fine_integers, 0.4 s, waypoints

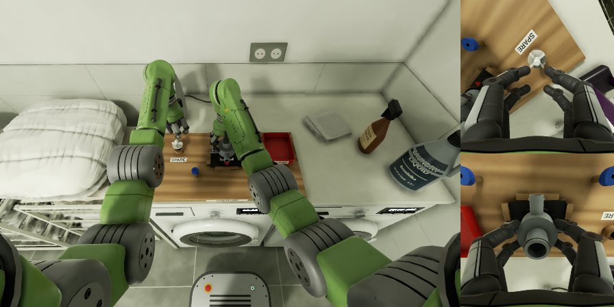R 599 15 109, 0 0 -100, -3 100 0, 51, tips 19 -34 146, 18 33 146, -18 34 146, -18 -35 146. L 650 213 137, 0 0 -100, 71 71 0, 22, tips 18 19 147, 18 -19 146, -18 -19 147, -18 19 147. Base. Head 0 54. Camera 108 1 743, 58 0 -82, 0 -100 0
59857,1471,10857,507,-31387,21,5110,1874,-3375,14601,1842,3335,14601,-1842,3398,14596,-1842,-3462,14596,65010,21319,13656,11967,28997,-28,2183,1842,1897,14654,1842,-1886,14646,-1842,-1942,14652,-1842,1937,14675,0,0,0,-9,9498

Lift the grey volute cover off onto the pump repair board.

59840,1463,11412,505,-31398,21,3602,1827,-2103,14361,1842,1322,14146,-1842,1325,14146,-1842,-1319,14144,65011,21329,13664,11966,28997,-31,2225,1842,1921,14661,1842,-1922,14657,-1842,-1987,14648,-1842,1994,14651,-11,11,-1,-6,9496
